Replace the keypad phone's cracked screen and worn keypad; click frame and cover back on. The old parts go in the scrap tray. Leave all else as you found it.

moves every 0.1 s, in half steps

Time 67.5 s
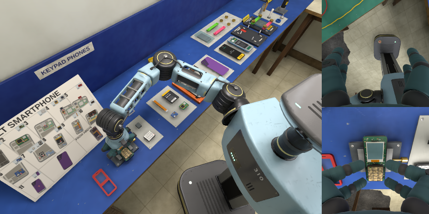C557 R463685321500600500569500572030t519476609i519523609m481524609r481477609e506629385 L526619227500600500471500596112t519566631i519434631m481434631r481566631e589588191

R539502464
R523506481
hold
hold
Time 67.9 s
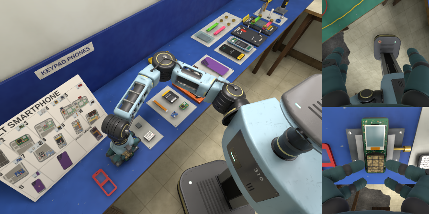C557 R467686318500600500569500572030t519476609i519523609m481524609r481477609e505629384 L526619227500600500471500596112t519566631i519434631m481434631r481566631e589588190

hold
R502508501i500501500r500499500
R502520501
R502528501
R502528501
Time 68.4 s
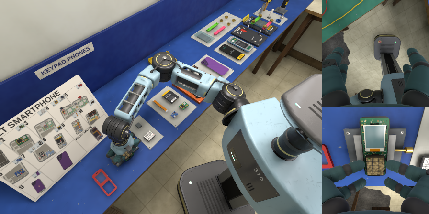C557 R467689318500600500569500572031t519476609i519524609m481524609r481476609e505630384 L526619227500600500471500596112t519566631i519434631m481434631r481566631e589588190

R502522501
R502514501
hold
hold
